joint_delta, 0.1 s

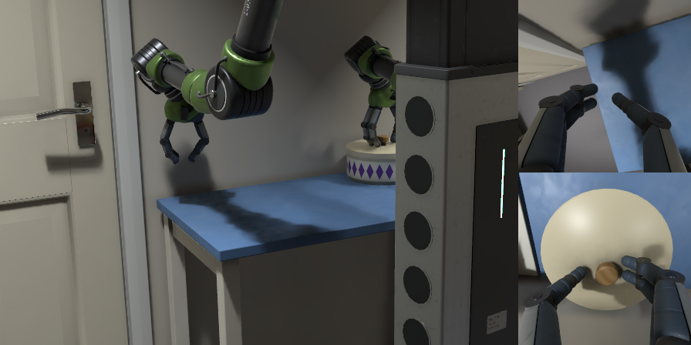R joints 10 13 88 -39 -90 -107, 545 -372 99, 0 0 -100, -6 100 0, 49, tips 0 -35 145, 12 32 146, -12 32 146. L joints 2 21 81 37 -110 66, 607 177 126, 19 -2 -98, -47 -88 -8, 20, tips 0 19 146, 12 -18 147, -12 -18 147. Torso joints 692. Camera -1026 970 528, 83 -51 -24, -53 -85 -3

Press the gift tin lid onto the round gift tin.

R499500501500498500517t500492501i500509501m500508501 L500500500500500500499t500500500i500500501m500499500
